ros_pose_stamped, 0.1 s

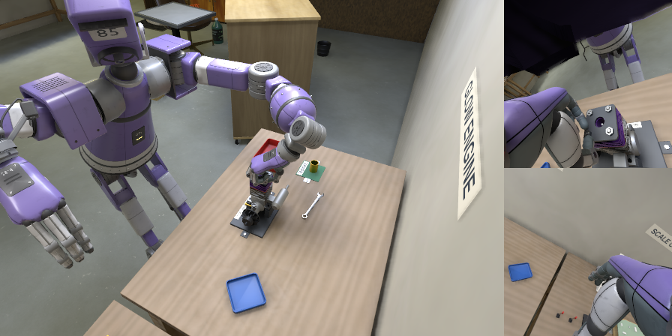R 447 -381 385, 0 0 -100, 100 0 0, 96, tips 15 -12 123, 21 106 124, 4 106 125, -13 107 122. L 514 91 156, 0 0 -100, 81 59 0, 5, tips 17 -33 107, 18 -61 108, 7 -44 74, -10 -41 66. Base. Camera 876 -425 796, -46 58 -68, 79 61 -1
right_pose: {position: {x: 0.4471, y: -0.3812, z: 0.3848}, orientation: {x: 0.707, y: 0.707, z: 0.000, w: 0.001}}
right_gripper: {position: 0.0960}
right_thumb: {thumb_x: 0.0149, thumb_y: -0.0120, thumb_z: 0.1231}
right_index: {index_x: 0.0211, index_y: 0.1056, index_z: 0.1242}
right_middle: {middle_x: 0.0039, middle_y: 0.1063, middle_z: 0.1253}
right_ring: {ring_x: -0.0125, ring_y: 0.1067, ring_z: 0.1216}
left_pose: {position: {x: 0.5135, y: 0.0911, z: 0.1562}, orientation: {x: 0.455, y: 0.890, z: -0.001, w: 0.002}}
left_gripper: {position: 0.0047}
left_thumb: {thumb_x: 0.0174, thumb_y: -0.0328, thumb_z: 0.1066}
left_index: {index_x: 0.0179, index_y: -0.0613, index_z: 0.1081}
left_middle: {middle_x: 0.0065, middle_y: -0.0438, middle_z: 0.0737}
left_ring: {ring_x: -0.0100, ring_y: -0.0405, ring_z: 0.0658}
base: {forward: 0.0000, left: 0.0000, turn_left: 0.000}

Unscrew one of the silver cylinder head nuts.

right_pose: {position: {x: 0.4470, y: -0.3811, z: 0.3848}, orientation: {x: 0.707, y: 0.707, z: 0.000, w: 0.001}}
left_pose: {position: {x: 0.5135, y: 0.0912, z: 0.1563}, orientation: {x: 0.452, y: 0.892, z: 0.002, w: -0.001}}
left_gripper: {position: 0.0005}
left_thumb: {thumb_x: 0.0174, thumb_y: -0.0368, thumb_z: 0.1066}
left_index: {index_x: 0.0188, index_y: -0.0567, index_z: 0.1081}
left_middle: {middle_x: 0.0064, middle_y: -0.0438, middle_z: 0.0735}
left_ring: {ring_x: -0.0100, ring_y: -0.0405, ring_z: 0.0659}
base: {forward: 0.0000, left: 0.0002, turn_left: 0.000}
